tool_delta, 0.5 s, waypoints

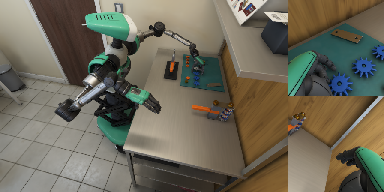R 13 558 470, 30 95 -9, 91 -31 -27, 96, tips 15 -12 123, 21 106 124, 4 106 125, -13 107 122, -28 104 102. L 456 791 1060, -21 90 -39, -87 1 49, 46, tips 15 -5 125, 15 -88 126, 6 -44 74, -10 -40 66, -21 -39 59. Base. Camera 815, -1 71 70, 100 1 0

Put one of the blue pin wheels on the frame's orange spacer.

R500500500t500500500 L500500500500500500492t500495500i500508500m500500499r500500499l500500499 B500500500
